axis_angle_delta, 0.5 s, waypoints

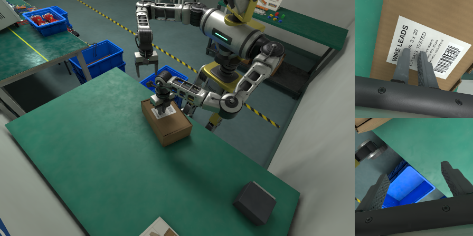R 395 -205 183, 1 0 -100, 93 -36 1, 85. L 451 5 104, 3 0 -100, -100 2 -3, 14. Base. Camera 791 448 787, -44 -42 -79, -77 63 9

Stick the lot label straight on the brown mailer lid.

right position: 0.0 0.0 -0.1
left position: 0.0 0.2 3.4; rotation: -0.39 0.78 0.48 0.5; gripper: 4.8
base: 0.0 0.0 0.0
